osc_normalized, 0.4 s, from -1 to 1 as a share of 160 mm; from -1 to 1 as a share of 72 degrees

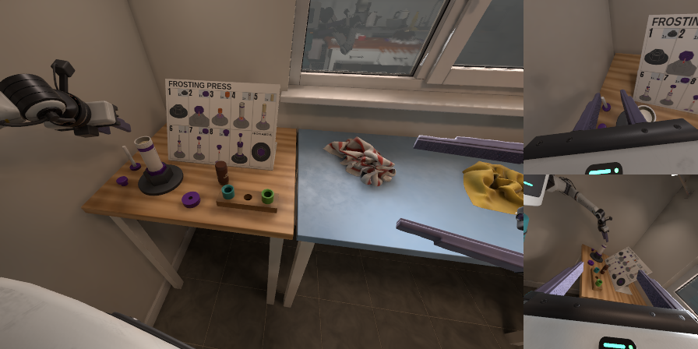R 417 -119 293, 20 97 -15, 90 -12 43, 128. L 495 617 196, 63 42 -65, 55 -84 0, 46. Base. Camera 148 28 498, 69 25 -68, 34 -94 0

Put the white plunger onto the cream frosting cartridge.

[0.000, 0.000, 0.000, 0.000, 0.000, 0.000, -1.00, 0.012, 0.257, -0.360, 0.002, -0.003, -0.103, 0.41, 0.000, 0.000, 0.000]
